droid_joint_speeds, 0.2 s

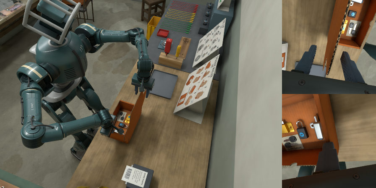R joints 95 45 -108 106 -82 65 -131, 436 -145 93, -2 22 -97, 15 -96 -22, 0. L joints 104 16 -89 73 102 -98 -23, 514 52 268, -1 0 -100, -99 -15 1, 50. Torso joints 384. Base. Camera 804 -584 1100, -27 58 -77, 88 47 5

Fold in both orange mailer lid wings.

[0.00, 0.00, 0.00, 0.00, 0.00, 0.00, 0.00, 1.00, 0.00, -0.03, 0.00, -0.04, 0.01, -0.02, -0.01, 0.54, 0.000, 0.000, 0.000, 0.00]
